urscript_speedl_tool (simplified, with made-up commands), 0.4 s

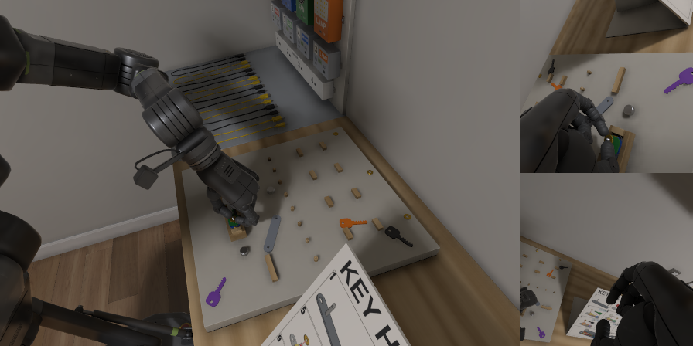R -176 -29 249, 0 100 0, 100 0 1, 11, tips 18 29 106, 17 65 108, 6 44 74, -10 40 66, -21 39 60. L -103 472 356, -12 99 6, -89 -13 44, 2, tips 17 -35 106, 19 -57 108, 7 -45 63, -10 -42 56, -22 -41 51. Base. Camera 533, -8 70 71, 99 12 0

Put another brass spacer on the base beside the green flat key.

right: speedl(in_tool([0.000, -0.001, 0.000, 0.00, 0.00, 0.00]), a=5)
right: rq_move(225)
right: set_thumb([0.000, 0.000, 0.000])
right: set_index([0.000, 0.000, 0.000])
right: set_middle([0.000, 0.000, 0.000])
right: set_ring([0.000, 0.000, 0.000])
right: set_little([0.000, 0.000, 0.000])
left: speedl(in_tool([0.000, -0.001, 0.019, 0.27, -0.01, 0.00]), a=5)
left: rq_move(255)
left: set_thumb([0.000, 0.000, 0.000])
left: set_index([0.000, 0.000, 0.000])
left: set_middle([0.000, 0.000, 0.000])
left: set_ring([0.000, 0.000, 0.000])
left: set_little([0.000, 0.000, 0.000])
set_base([0.000, 0.000, 0.000])
